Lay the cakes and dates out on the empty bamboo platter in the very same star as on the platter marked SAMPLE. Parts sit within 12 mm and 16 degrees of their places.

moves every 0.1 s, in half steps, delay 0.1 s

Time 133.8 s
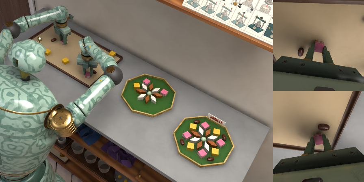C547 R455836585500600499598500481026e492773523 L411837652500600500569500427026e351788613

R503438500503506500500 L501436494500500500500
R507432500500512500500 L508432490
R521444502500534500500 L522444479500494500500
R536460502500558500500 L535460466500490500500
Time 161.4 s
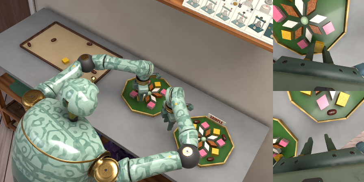C547 R561819490500600500527500404040e569771418 L528828535500600500513500401026e458780549

L499546499
L499530499
L499516499
L499508499500500500508
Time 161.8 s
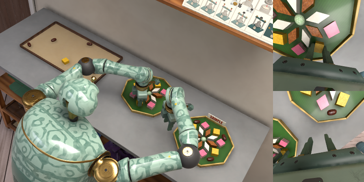C547 R561819490500600500527500404040e569771418 L528837535500600500513500401026e458787550

hold
hold
hold
L499476499500500497500
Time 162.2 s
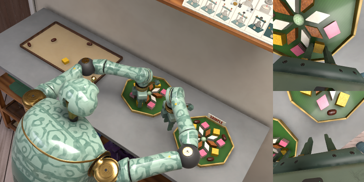C547 R561819490500600500527500404040e569771418 L528837535499600500513500401034e458788550

R497498500 L500454500
R494498503 L494440506
R490498512 L488434514500502500510
R474498533 L469442540
